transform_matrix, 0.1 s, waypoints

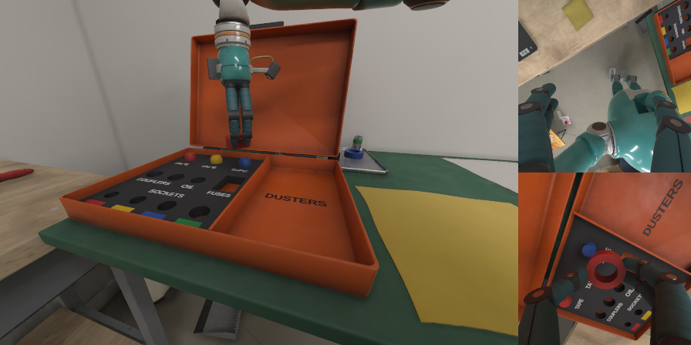R 467 -275 1003, 0 -1 -100, -87 50 0, 46, tips 0 -31 145, 12 31 146, -12 32 146. L 290 233 1352, 0 0 -100, 0 -100 0, 126, tips 0 75 145, 12 -74 147, -12 -74 147. Base. Head -43 23. Camera 176 -63 1070, 67 -63 -39, -68 -73 0
right matrix: -0.495 -0.869 -0.003 0.467 -0.869 0.495 -0.010 -0.275 0.010 -0.002 -1.000 1.003; gripper: 0.046; thumb: 0.000 -0.031 0.145; index: 0.012 0.031 0.146; middle: -0.012 0.032 0.146
left matrix: 1.000 0.001 -0.001 0.290 0.001 -1.000 0.002 0.233 -0.001 -0.002 -1.000 1.352; gripper: 0.126; thumb: 0.000 0.075 0.145; index: 0.012 -0.074 0.147; middle: -0.012 -0.074 0.147
base: 0.000 0.000 0.000
head: -0.750 0.400

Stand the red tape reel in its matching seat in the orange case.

right matrix: -0.267 -0.964 0.004 0.586 -0.964 0.267 -0.010 -0.231 0.008 -0.007 -1.000 0.997; gripper: 0.031; thumb: 0.000 -0.016 0.141; index: 0.012 0.019 0.143; middle: -0.012 0.019 0.143
left matrix: 1.000 0.002 0.001 0.289 0.002 -1.000 -0.001 0.233 0.001 0.001 -1.000 1.353
head: -0.743 0.399
